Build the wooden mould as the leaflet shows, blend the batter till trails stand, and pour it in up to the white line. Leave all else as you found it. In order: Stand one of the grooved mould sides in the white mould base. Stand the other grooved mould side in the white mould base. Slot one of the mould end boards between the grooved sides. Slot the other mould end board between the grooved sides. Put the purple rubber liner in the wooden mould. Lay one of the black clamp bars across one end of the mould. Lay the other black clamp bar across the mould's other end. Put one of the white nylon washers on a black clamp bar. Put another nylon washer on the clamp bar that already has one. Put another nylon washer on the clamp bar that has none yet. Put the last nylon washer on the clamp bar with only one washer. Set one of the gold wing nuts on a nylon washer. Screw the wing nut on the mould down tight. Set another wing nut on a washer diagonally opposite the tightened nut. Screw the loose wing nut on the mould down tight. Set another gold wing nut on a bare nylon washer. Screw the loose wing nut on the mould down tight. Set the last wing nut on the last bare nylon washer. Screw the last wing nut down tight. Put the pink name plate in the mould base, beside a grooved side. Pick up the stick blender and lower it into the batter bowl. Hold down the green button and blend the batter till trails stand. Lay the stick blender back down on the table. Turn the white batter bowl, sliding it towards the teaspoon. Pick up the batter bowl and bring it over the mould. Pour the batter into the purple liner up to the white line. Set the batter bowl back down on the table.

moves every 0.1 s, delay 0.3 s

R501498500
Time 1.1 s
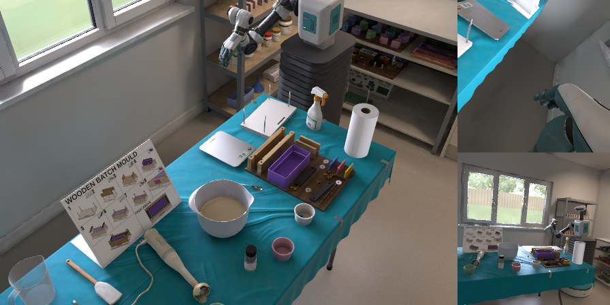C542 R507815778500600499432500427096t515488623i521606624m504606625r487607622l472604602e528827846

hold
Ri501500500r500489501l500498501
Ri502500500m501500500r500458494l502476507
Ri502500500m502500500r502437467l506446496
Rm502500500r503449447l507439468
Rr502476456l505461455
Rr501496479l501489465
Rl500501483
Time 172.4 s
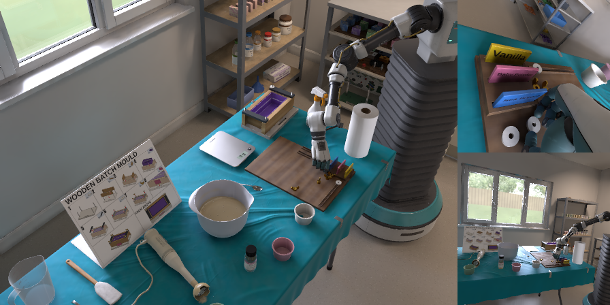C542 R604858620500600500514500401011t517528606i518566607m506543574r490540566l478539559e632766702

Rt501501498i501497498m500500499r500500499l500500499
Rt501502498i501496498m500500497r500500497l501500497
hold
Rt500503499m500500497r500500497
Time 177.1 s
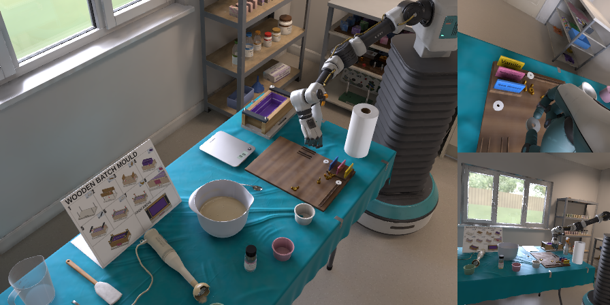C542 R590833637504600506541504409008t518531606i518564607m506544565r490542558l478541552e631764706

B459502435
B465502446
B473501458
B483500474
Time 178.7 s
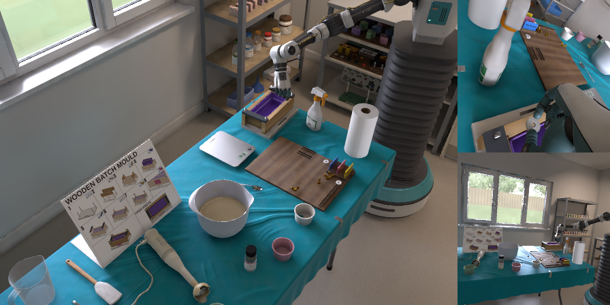C542 R570833719505600504510504401008t518531606i518564607m506544565r490542558l478541552e632764776

R515489515498492500500
R520488520498489499500
R521490521498489499500
R518495517498490499500
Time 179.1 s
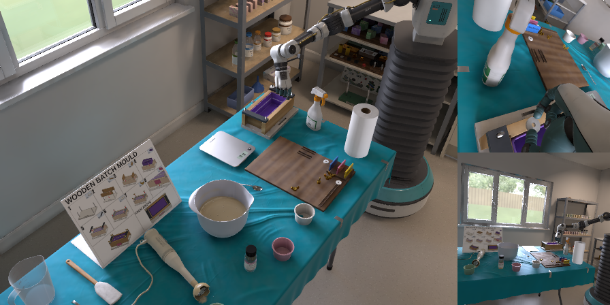C542 R572832721505600504514503401008t518531606i518564607m506544565r490542558l478541552e631763779

R512498511499494499500
R507500505499497499500
R503500501
hold
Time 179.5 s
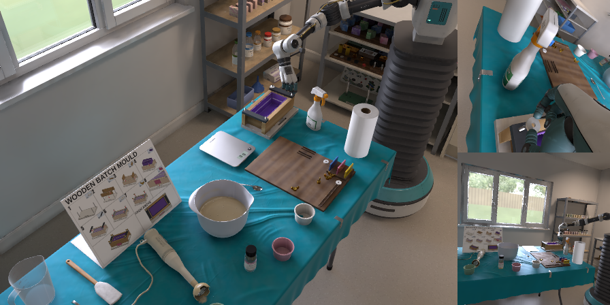C542 R579830728505600502528501404008t518531606i518564607m506544565r490542558l478541552e629756791

hold
hold
R503499501
R503500501
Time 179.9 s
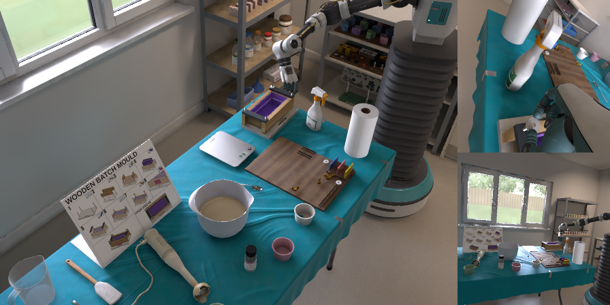C542 R579830729506600502529500404008t518531606i518564607m506544565r490542558l478541552e629755792

R503501502
R503501502
hold
hold
R502498500
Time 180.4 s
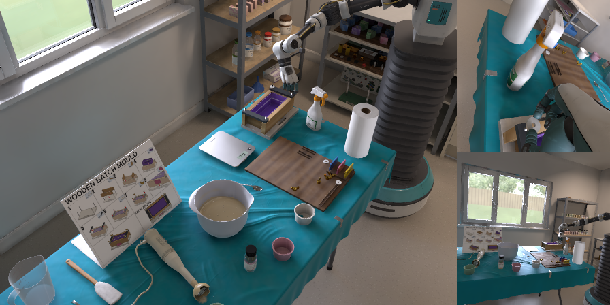C542 R580831729506600502529500404008t518531606i518564607m506544565r490542558l478541552e629755792

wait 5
R501498500
hold
hold
hold
R502498500500500499500
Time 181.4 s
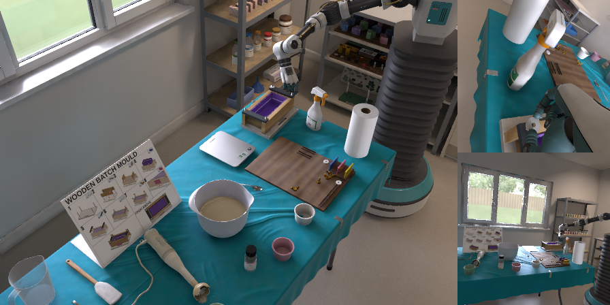C542 R580831729506600502529500404008t518531606i518564607m506544565r490542558l478541552e629755792

R502498500501500498500
R502498500501500497500
R501499500501500497500
R502500500
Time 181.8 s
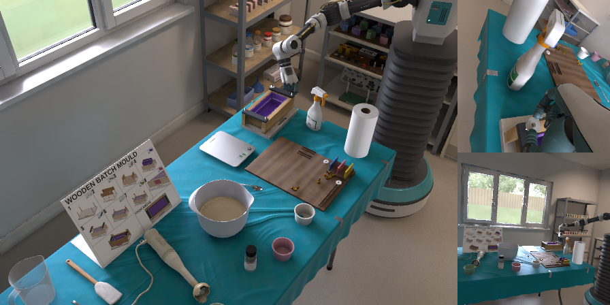C542 R580832729507600502529499404008t518531606i518564607m506544565r490542558l478541552e630756792

R502502500
R502501500500500500500
R502500500
hold
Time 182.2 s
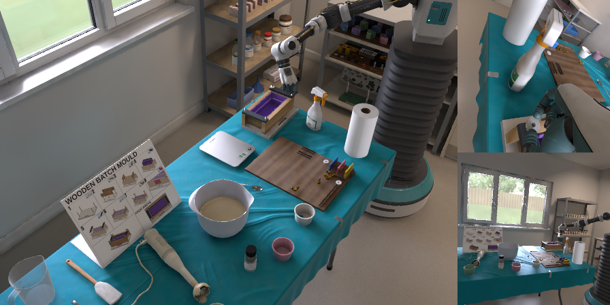C542 R580832729511599503529499404008t518531606i518564607m506544565r490542558l478541552e630759788

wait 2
R502500501
R502502501
R502504500
R502505500
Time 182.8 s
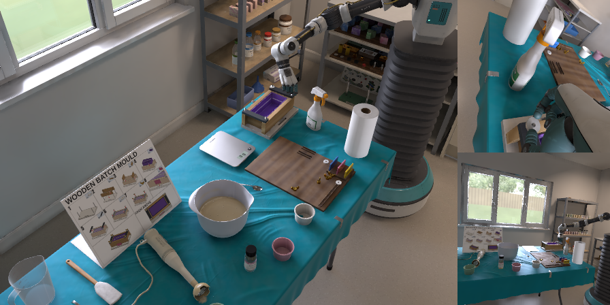C542 R580833729511599503529499404008t518531606i518564607m506544565r490542558l478541552e630759787

R502504500
R502502500
hold
hold
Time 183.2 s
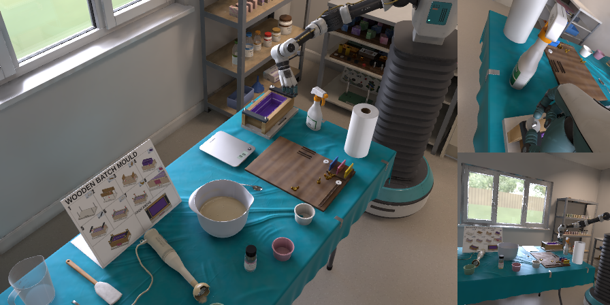C542 R580835729511599503529499404008t518531606i518564607m506544565r490542558l478541552e631761786

hold
Rt500501499i500498499
R502497500t500499500i500499500
R502496500t500498500i500502500
Rt500496501i500504500
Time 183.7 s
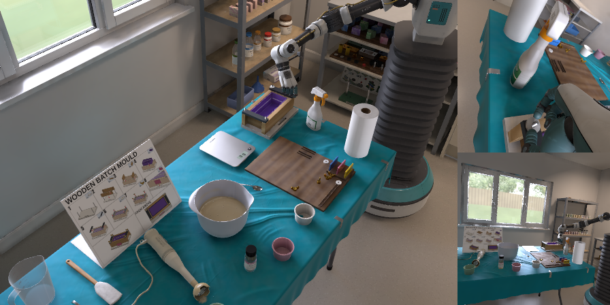C542 R580836729511599503529499404008t518531606i518564607m506544565r490542558l478541552e631762785

R502495501t500496500m500500502r500499502l500499501
R502495501m500499505r500500502
Ri499501500m500499507r501497504l501497503
R503497500t499500500m500500506r501498504l501499506
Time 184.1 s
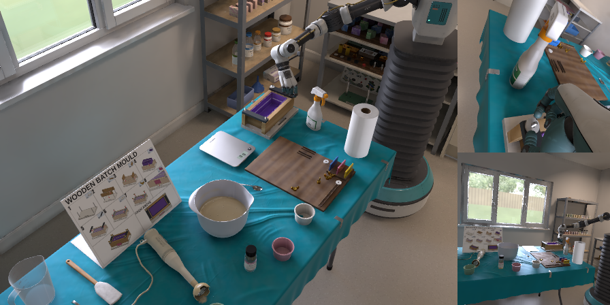C542 R580836729511599503529499404013t518528606i518566607m506544565r490542558l478541552e631762785

Rm500500504
Rr500500502
Rr499500502l500500502
R502494500m500500501
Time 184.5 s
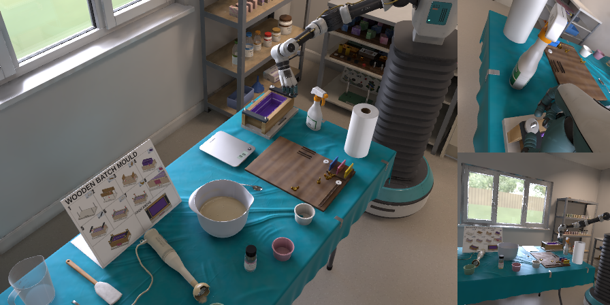C542 R580835729511599503529499404015t517526606i517568607m506544572r491539562l479539557e631761786

R502488500
R502482500r500501501
R502479501r500501501
R502482501r500501501
hold
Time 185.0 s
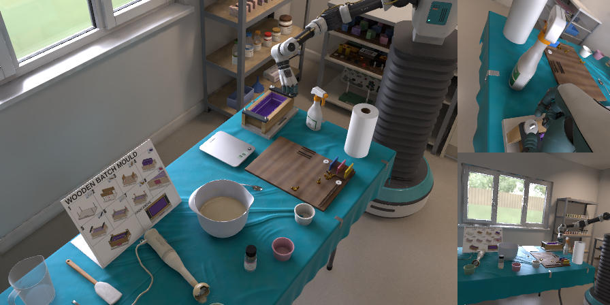C542 R580833729511599502529499404015t517526606i517568607m506543574r490539565l479539560e630760787

R502496500
hold
hold
hold
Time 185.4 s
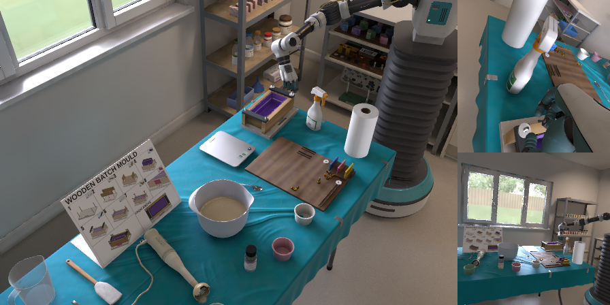C542 R580828729511599503529499404015t517526606i517568607m506543574r490540566l479539560e629755791

B501497506
B504492516
B507485528
B510479540
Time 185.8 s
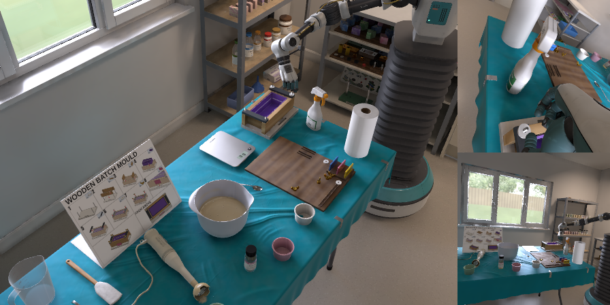C542 R580828729511599503529499404015t517526606i517568607m506543574r490540566l479539560e629755790

B513474550
B516470560
B518466568
B519463573
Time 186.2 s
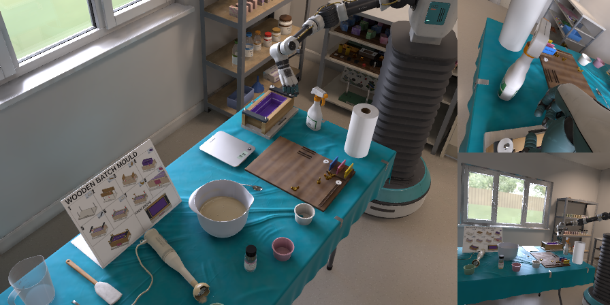C542 R578827716510599503536499407015t517526606i517568607m506543574r490540566l479539560e622755780

B521461577
B522459581
B522459582
B522460581
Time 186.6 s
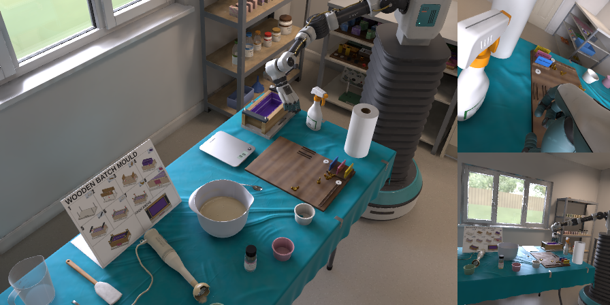C542 R574828681510599505553499415015t517526606i517568607m506543574r490540566l479539560e606755753

B521461578
B519464572
B517467567
B515471558
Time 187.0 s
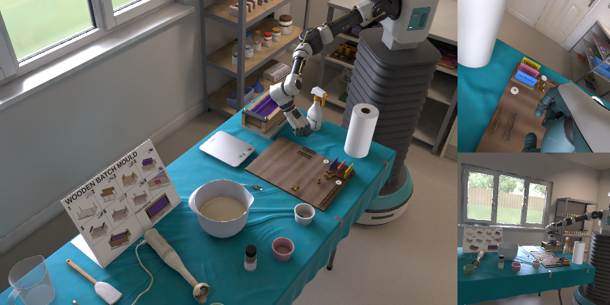C542 R581828637508599507571499430015t517526606i517568607m506543574r490540566l479539560e594755715

B513475548
B510481537
B507487527
B503493514
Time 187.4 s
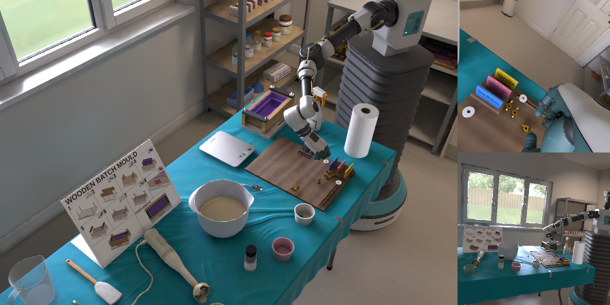C542 R594828603507599509584499445015t517526606i517568607m506543574r490540566l479539560e592755682

hold
hold
hold
hold
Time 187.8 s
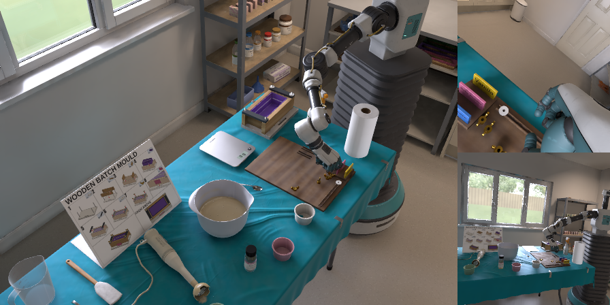C542 R601828589506599510588500453015t517526606i517568607m506543574r490540566l479539560e593754668

hold
hold
hold
hold
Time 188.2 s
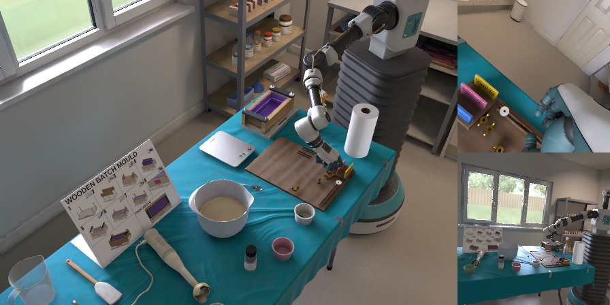C542 R601827590506599509588499453015t517526606i517568607m506543574r490540566l479539560e593755668

hold
R506503503499499500500
R511511504498497501500
R520525506497494502500
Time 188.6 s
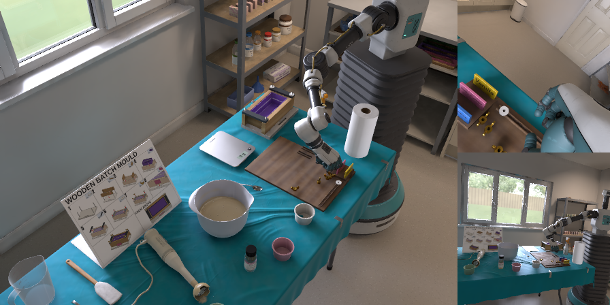C542 R601828590506599509588499452015t517526606i517568607m506543574r490540566l479539560e593755668

R527534507496492503500
R532540509495491503500
R531539509494491503500
R524531507495493502500
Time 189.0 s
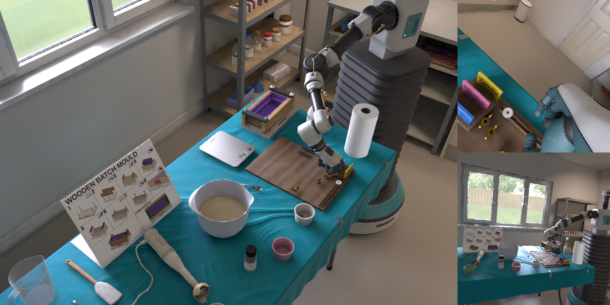C542 R606835591504600507590499457015t517526606i517568607m506543574r490540566l479539560e594758669

R517520505497495501500
R508508502498498501500
R504502502
hold
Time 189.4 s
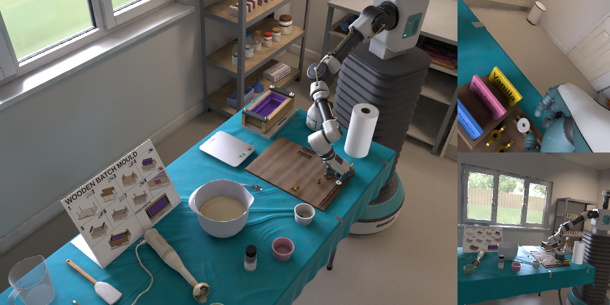C542 R616849593500600501594500467015t517526606i517568607m506543574r490540566l479539560e599770671

hold
R500498501
hold
hold
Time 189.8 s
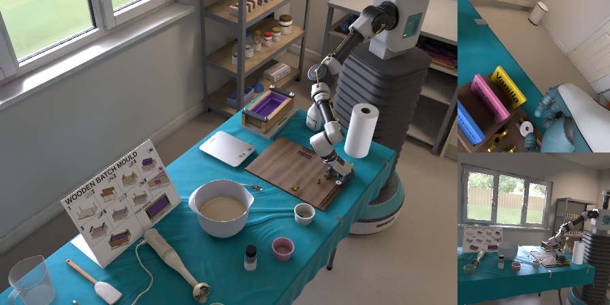C542 R617851593500600500595500468015t517526606i517568607m506543574r490540566l479539560e601772672

hold
R501498501500503500500
R501498500500506500500
R500498500500508500500
R500498500500507500500
R500498501500505500500
hold
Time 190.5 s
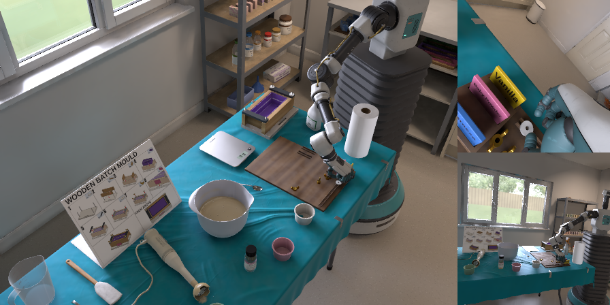C542 R617851593500600500594500465015t517526606i517568607m506543574r490540566l479539560e600771673

R501501501
R501505500
R501509500
R501511501
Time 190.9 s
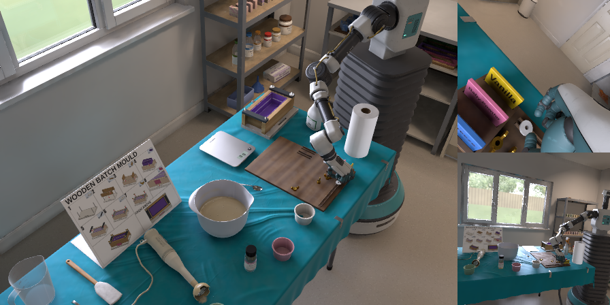C542 R617851593500600500591500458015t517526606i517568607m506543574r490540566l479539560e598771674

R501509501
R501506501
R501502501
hold
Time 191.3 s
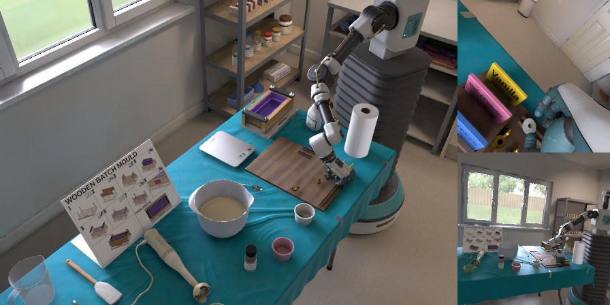C542 R617854593500600500591500458015t517526606i517568607m506543574r490540566l479539560e601773673

hold
Rt501505500i501495500
hold
hold
Ri500495500
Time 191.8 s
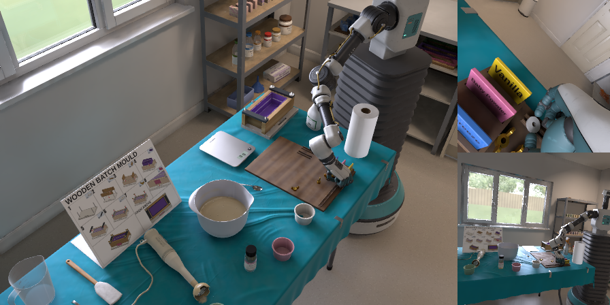C542 R617856593500600500591500458015t517526606i517568607m506543574r490540566l479539560e603775673

Rt500498499i500499499
Rt500501499i501497498m500500497r500501498l500500497
Rr500500497l501500497
Rt500503499i500497499m500500497r500500497
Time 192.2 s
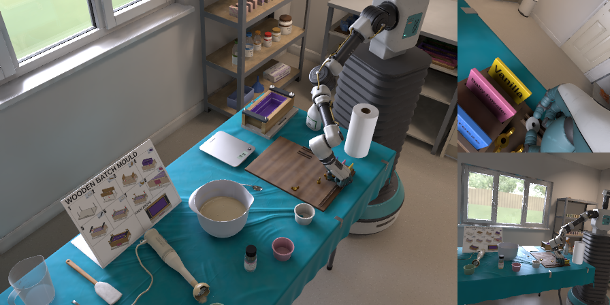C542 R617856593500600500591500458009t518530606i518564608m506543574r490540566l479539560e603775673

Ri500496499m500500497r500500497l501501497
Rm500500497r500500497
Rm500500497l500500498
Rm500500497r500500497l500500498
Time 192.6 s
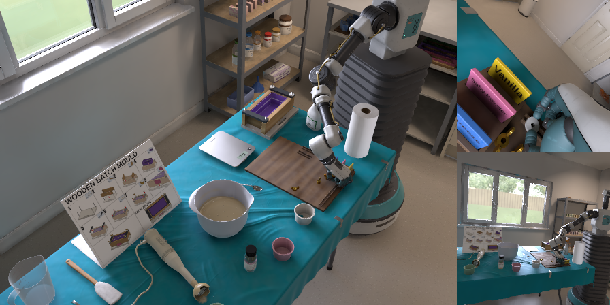C542 R617856593500600500591500458008t518530606i518563607m506543571r490540563l479539557e603775673

R501498501
R501497501m500501497r500501498l500501498
R501494501
R501490501
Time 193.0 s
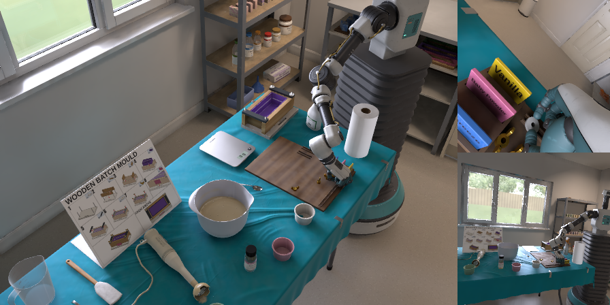C542 R617856593500600500591500458008t518530606i518563608m506544567r490540560l479540554e603775673

R498483503500498500500r500501499
R495477506501495501500
R491471509501491502500
R489469512502489502500
